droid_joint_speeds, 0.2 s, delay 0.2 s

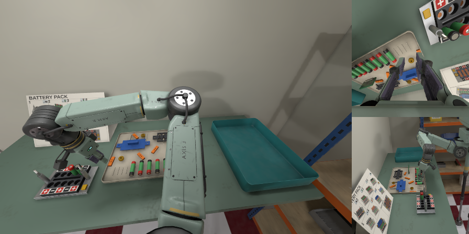R joints 18 112 -82 116 -79 95 -53, 584 263 129, 23 -11 -97, 47 88 1, 27. Torso joints 614. Base. Camera 243 -11 560, 81 -10 -58, -12 -99 0

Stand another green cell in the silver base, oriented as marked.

[0.91, -0.19, 0.18, 0.84, -0.59, -0.32, -0.89, 0.77, 0.000, 0.000, 0.000, 0.00]
